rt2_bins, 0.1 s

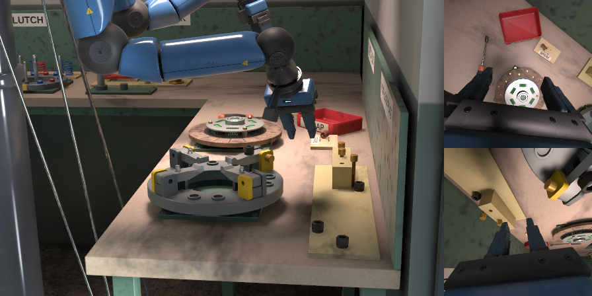R 528 -146 132, 33 42 -85, -89 45 -12, 33. L 534 334 245, 33 -1 -95, 13 -99 5, 94. Base. Camera 222 -1558 511, 9 96 -28, 99 -10 -2

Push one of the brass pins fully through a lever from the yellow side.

0 147 126 125 139 126 109 173 128 128 128 128 128 128 0 128 128 128
